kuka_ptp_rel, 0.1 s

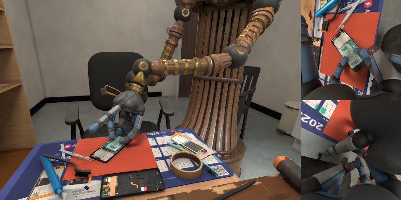R joints 51 19 -62 93 24 -55 71, 810 -191 656, 68 26 -68, 46 -88 12, 0, tips 0 27 161, 32 5 189, -1 36 190, -32 4 190. L joints -8 52 -56 52 17 -66 148, 885 -142 681, 53 -3 -85, 5 -100 7, 27, tips 0 24 178, 146 0 158, 4 -22 177, -142 0 161. Torso joints 245. Camera 1276 240 1006, -81 -50 -31, -53 85 1

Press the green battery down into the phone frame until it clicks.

L: PTP_REL {A1 0.06, A2 -0.02, A3 -0.01, A4 0.10, A5 -0.01, A6 -0.05, A7 0.01}
L: GRIP(9.1)
L: SET_thumb({thumb_x 0.0, thumb_y -2.2, thumb_z 0.0})
L: SET_index({index_x -2.2, index_y 0.0, index_z 2.2})
L: SET_middle({middle_x 0.0, middle_y 3.1, middle_z -1.1})
L: SET_ring({ring_x 4.7, ring_y 0.0, ring_z 3.6})
